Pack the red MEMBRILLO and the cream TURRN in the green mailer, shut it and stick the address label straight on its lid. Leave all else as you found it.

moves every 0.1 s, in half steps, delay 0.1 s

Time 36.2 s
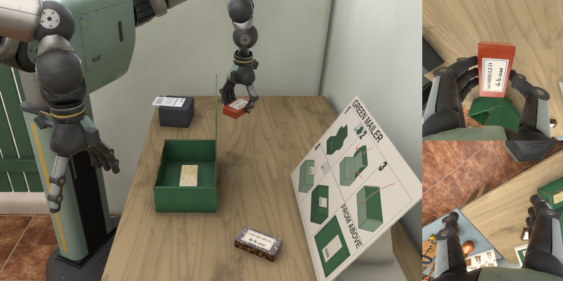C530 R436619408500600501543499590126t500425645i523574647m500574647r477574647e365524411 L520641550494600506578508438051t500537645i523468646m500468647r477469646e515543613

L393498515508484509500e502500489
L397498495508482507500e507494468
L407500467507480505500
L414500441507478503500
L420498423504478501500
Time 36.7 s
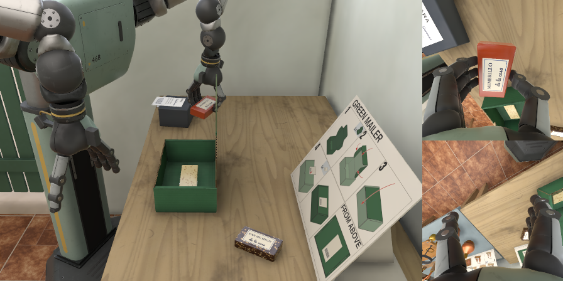C530 R436619408500600500543500590126t500425645i523574647m500574647r477574647e365524411 L493641547489599510587515453051t500537645i523468646m500468647r477469646e516541608

L429498415502478500500
L448498409500478498500e499496392
L469498402497478495500e492496397
L488496394494478493500e488500406
L499496392494478493500e484502414
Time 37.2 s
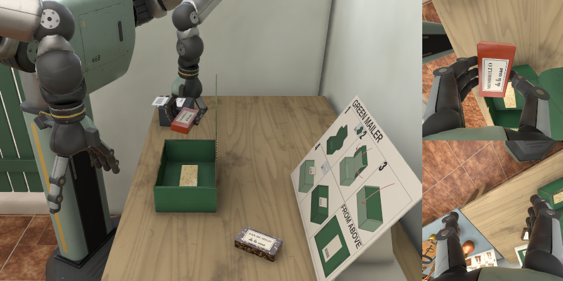C530 R436619407500600501543500590126t500425645i523574647m500574647r477574647e365524411 L479641522490599509595512472051t500537645i523468646m500468647r477469646e517540578

L503496391492478491500e478502415
L503496391492478490500e474504416
L505498397494478491500e470506418
L504498403494480491500i500509498e468506425
L504496423494484493500e471502443
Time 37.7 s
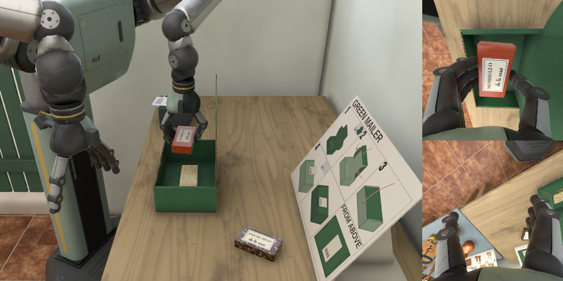C530 R436619407500600501543500590126t500425645i523574647m500574647r477574647e365524411 L481641491497600503600503492051t500537645i523468646m500468647r477469646e511541555

L502496451495490495500
L501496477
hold
L501498504498500498500
hold
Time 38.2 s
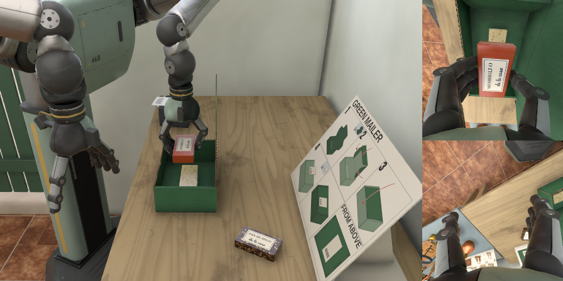C530 R436619408500600501543500590126t500425645i523574647m500574647r477574647e365524411 L482641482500600500600500498051t500537645i523468646m500468647r477469646e506541546

hold
L498496502
hold
L500496502
hold
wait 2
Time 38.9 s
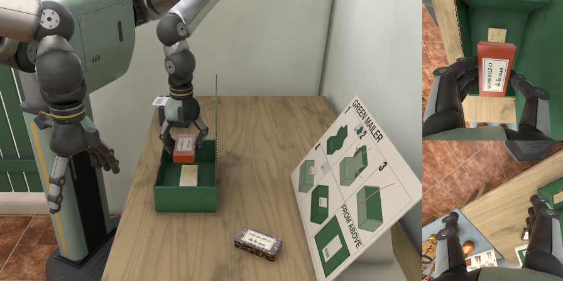C530 R436619407500600501543499590126t500425645i523574647m500574647r477574647e365524411 L482641481501600500600499498051t500537645i523468646m500468647r477469646e507541546

L504514501
L508534500500498502500
L506560501
L504576501
L500572502
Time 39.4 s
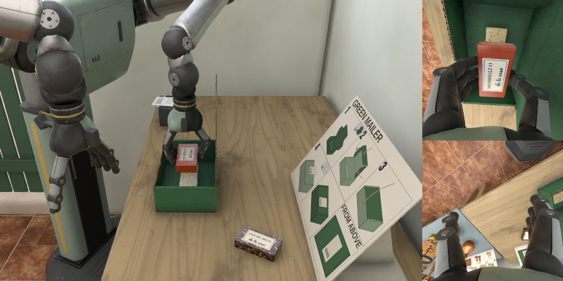C530 R436619408500600501543499590126t500425645i523574647m500574647r477574647e365524411 L483651481500600501600500499051t500537645i523468646m500468647r477469646e508546544

L500554502
L498532502
L499518504
hold
hold
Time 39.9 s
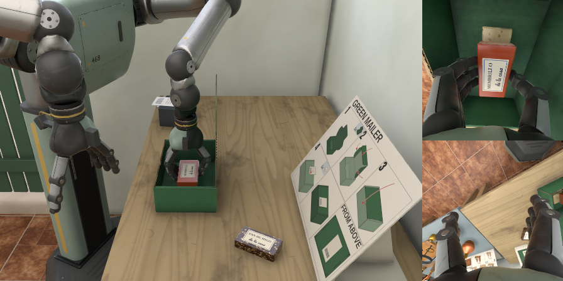C530 R436619407500600501543499590126t500425645i523574647m500574647r477574647e365524411 L483662481500600500600500499051t500537645i523468646m500468647r477469646e508555542

hold
L498498502t500492499i500504499m500504499r500504499
Lt500499500i500501500m500501500r500501500
Lt500501500i500499500m500499500r500499500
hold
Lt500501500i500499500m500499500r500499500
Li500499500m500498500r500499500
